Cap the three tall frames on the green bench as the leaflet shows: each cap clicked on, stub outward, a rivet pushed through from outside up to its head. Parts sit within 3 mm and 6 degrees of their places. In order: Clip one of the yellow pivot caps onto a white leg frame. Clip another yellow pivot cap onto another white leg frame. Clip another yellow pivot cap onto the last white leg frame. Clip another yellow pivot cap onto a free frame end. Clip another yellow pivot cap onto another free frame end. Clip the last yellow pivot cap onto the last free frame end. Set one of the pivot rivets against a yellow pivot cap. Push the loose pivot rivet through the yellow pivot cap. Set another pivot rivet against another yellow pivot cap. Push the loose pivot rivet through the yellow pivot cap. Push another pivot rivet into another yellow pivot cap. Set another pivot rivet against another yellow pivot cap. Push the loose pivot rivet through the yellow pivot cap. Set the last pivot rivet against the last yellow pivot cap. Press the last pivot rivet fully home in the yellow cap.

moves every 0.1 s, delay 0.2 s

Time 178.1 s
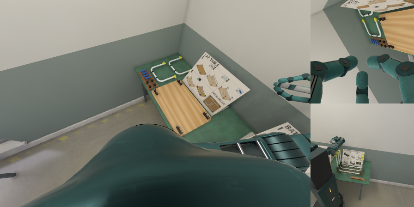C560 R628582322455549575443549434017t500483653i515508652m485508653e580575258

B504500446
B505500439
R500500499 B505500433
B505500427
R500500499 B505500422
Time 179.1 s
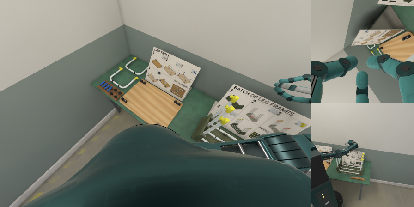C560 R629582321455549575443549434017t500483653i515508652m485508653e579574260

B506500419
B506500424
B506500428
B505500435
B504500442
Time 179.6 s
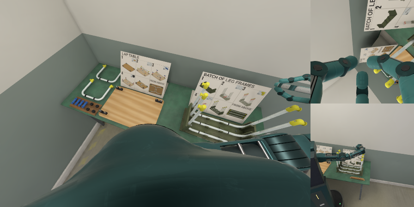C560 R629582321455549575443549434017t500483653i515508652m485508653e580574258

B503500450
B503500459
R499499501 B503500469
B502500479
R499500502 B501500489
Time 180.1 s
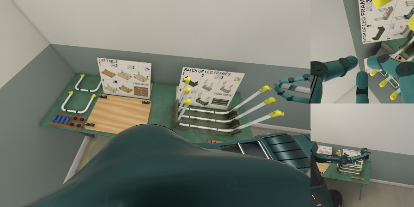C560 R629582322455549575443549434017t500483653i515508652m485508653e580575258

R499500501
hold
hold
hold
R506501492497503498500 B500500500
R513502483494506496500
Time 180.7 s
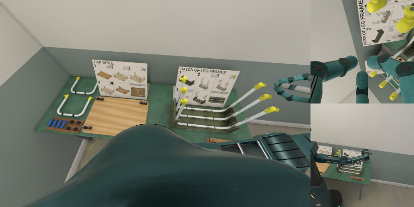C560 R628582322455549575443549434017t500483653i515508652m485508653e580575258

R521502473492509493500
R526504466491512491500
R528509460491515489500
R529516457492516488500
R526525458491516487500
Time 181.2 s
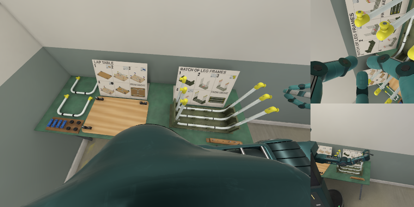C560 R638584310473562574438548437017t500483653i515508652m485508653e580577251

R520533462490516487500
R512545468489515489500
R505554476488513492500
R500560484487511495500
R496562490486509497500
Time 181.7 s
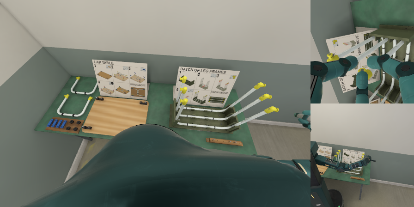C560 R650601290508576564433552447017t500483653i515508652m485508653e573597245

R494563494486509499500
R493564496487509500500
R491563497486508502500
R488562498485508504500
R485559498484507506500
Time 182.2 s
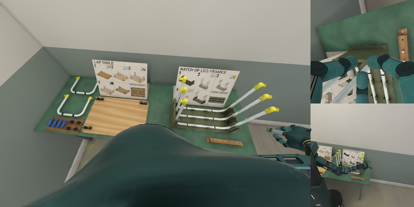C560 R648635284520589542425541448017t500483653i515508652m485508653e561615250

R481556498483507509500
R480548498483506511500
R481540499485505511500
R485531499488504509500
R489523500491503507500
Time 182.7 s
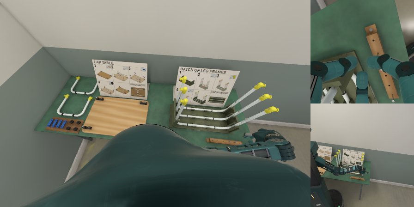C560 R639664282509599512415514449017t500483653i515508652m485508653e555621257

R493514500494501504500
R496506500497500502500
R498502500
hold
hold
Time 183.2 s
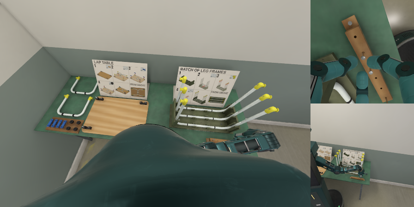C560 R635673282500600500413500451017t500483653i515508652m485508653e555620259

R500507500
R501514499
R501518499
R501516499500500500500
R500512500
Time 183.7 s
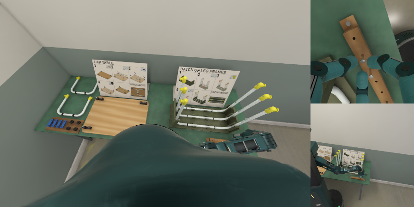C560 R635677282500600500413500451017t500483653i515508652m485508653e555620259

R500508500
hold
R499501500
hold
hold
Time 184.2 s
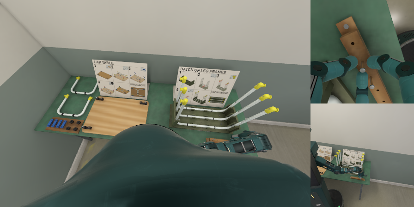C560 R635681282500600500413500451017t500483653i515508652m485508653e555620259

R500500500t500503500i498499501m503498500
Rt500506500i496498501m505497500
Ri496498500
Rt500506500i494497500m505497500
Rt500506500i494497500m505497500
Rt500506500i495497500m505497500
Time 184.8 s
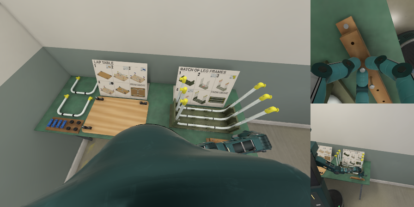C560 R635681282500600500413500451006t500489653i511506653m490506653e555620259

Rt500502499i497498498m502499498
Rt500505496i491495494m508495494
Rt500510493i486492490m514492490
R500497500t500513493i483490489m517490489
R500494500i484491489
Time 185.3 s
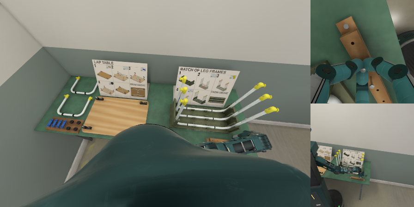C560 R635681282500600500413500451000t500493652i507504652m493504652e555620259

R500491500m516491490
R500489500
R500487500
R500486500
R500483500
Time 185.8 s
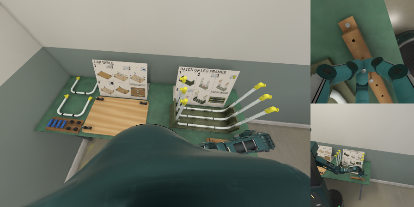C560 R635677282500600500413500451000t500494652i507504652m493504652e555620259

R499479500499500500500
R491478498494498499500
R481479496487496497500
R468485492481495494500
R459491489478495492500
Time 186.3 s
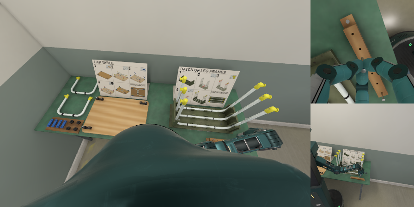C560 R631666280503600492414498449000t500494652i507504652m493504652e552622261

R451496486477494491500
R447497485478494489500
R444496486479493489500
R442495487481492490500
R440494489482492492500
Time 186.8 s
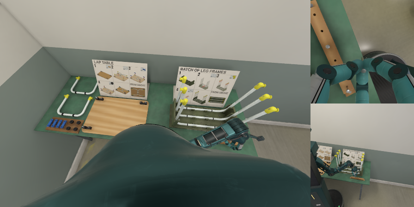C560 R607662273523587457419493441000t500494652i507504652m493504652e525638261

R438493490483493493500
R438490492483493495500
R438489495483493496500
R439487499484492495500
R441484503485491493500
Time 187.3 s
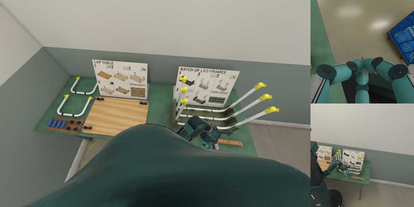C560 R579658268540570440426486434000t500494652i507504652m493504652e502644252

R444482509486488491500
R448481513488485490500
R454480518491482488500
R458480522493480487500
R459480527495479487500
